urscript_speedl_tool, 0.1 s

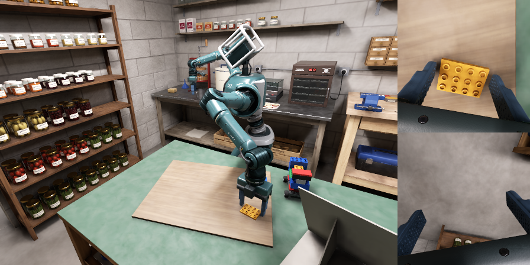R -55 379 1633, 0 100 0, -13 0 -99, 110. L 169 570 575, -1 100 1, 76 2 -64, 73. Base. Camera 597, -2 41 91, 100 5 0

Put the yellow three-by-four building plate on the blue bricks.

speedl(in_tool([0.000, 0.000, 0.000, 0.00, 0.00, 0.00]), a=5) # right
rq_move(0) # right
speedl(in_tool([0.001, 0.001, 0.006, 0.00, 0.00, 0.00]), a=5) # left
rq_move(135) # left
set_base([0.000, 0.000, 0.00])
